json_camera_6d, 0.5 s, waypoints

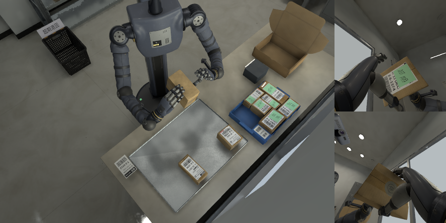R 53 -97 1257, 75 -59 31, 11 -35 -93, 96, tips 15 -15 121, 21 110 121, 4 110 123, -13 109 120, -28 105 102. L 133 -155 1281, -79 57 -23, -6 31 95, 96, tips 15 31 112, 21 -124 112, 4 -125 113, -12 -126 109, -29 -121 89. Base. Camera 1426, -4 -47 -88
{"right": {"position": [0.053, -0.097, 1.257], "rotation": [-0.656, -0.729, 0.196, 0.108, -0.348, -0.931], "gripper": 0.096, "thumb": [0.015, -0.015, 0.121], "index": [0.021, 0.110, 0.121], "middle": [0.004, 0.110, 0.123], "ring": [-0.013, 0.109, 0.120], "little": [-0.028, 0.105, 0.102]}, "left": {"position": [0.133, -0.155, 1.281], "rotation": [-0.612, -0.764, 0.207, -0.062, 0.307, 0.950], "gripper": 0.096, "thumb": [0.015, 0.031, 0.112], "index": [0.021, -0.124, 0.112], "middle": [0.004, -0.125, 0.113], "ring": [-0.012, -0.126, 0.109], "little": [-0.029, -0.121, 0.089]}, "base": [0.000, 0.000, 0.000]}

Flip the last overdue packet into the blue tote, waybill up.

{"right": {"position": [0.052, -0.098, 1.256], "rotation": [-0.658, -0.729, 0.190, 0.104, -0.338, -0.935], "gripper": 0.095, "thumb": [0.012, 0.000, 0.123], "index": [0.021, 0.099, 0.124], "middle": [0.004, 0.103, 0.124], "ring": [-0.012, 0.102, 0.122], "little": [-0.028, 0.106, 0.102]}, "left": {"position": [0.097, -0.134, 1.275], "rotation": [-0.604, -0.771, 0.204, -0.092, 0.322, 0.942], "gripper": 0.096, "thumb": [0.015, 0.022, 0.117], "index": [0.021, -0.118, 0.116], "middle": [0.004, -0.116, 0.120], "ring": [-0.012, -0.119, 0.114], "little": [-0.028, -0.116, 0.093]}, "base": [0.000, 0.000, 0.000]}
